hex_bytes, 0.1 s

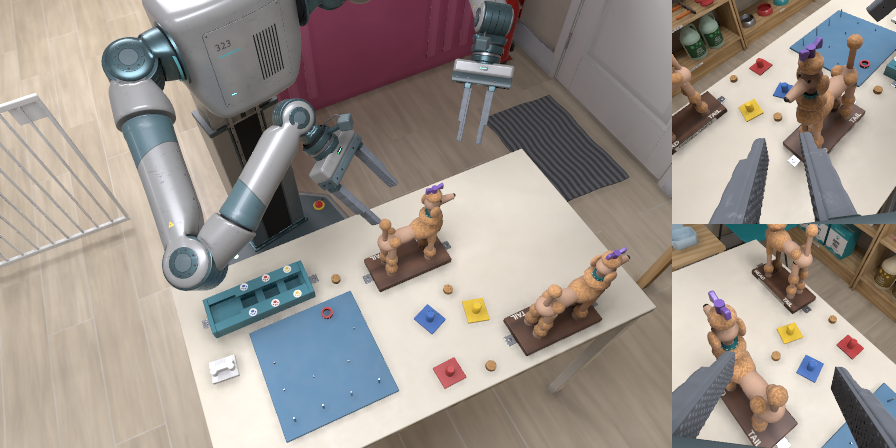R 29 892 629, 64 72 -28, -39 0 -92, 94. L 238 906 804, -21 68 -70, -96 0 28, 32. Base. Camera 2018, -7 84 54, 100 8 0

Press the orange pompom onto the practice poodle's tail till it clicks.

85A80379180080080032F800800800800800800C0B800800800
